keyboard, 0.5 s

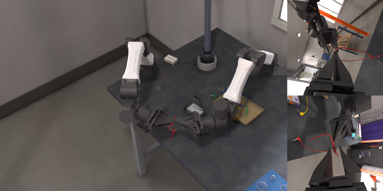R 4 1193 1039, 78 54 -32, 40 -82 -40, 26. L 32 1199 1048, -98 3 -19, -1 98 19, 3. Camera 1343, -6 70 71, 100 9 0

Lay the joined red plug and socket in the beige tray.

R> a33 r15 s5 k1 L> d83 r7 w27 k13 q12 l17 x3
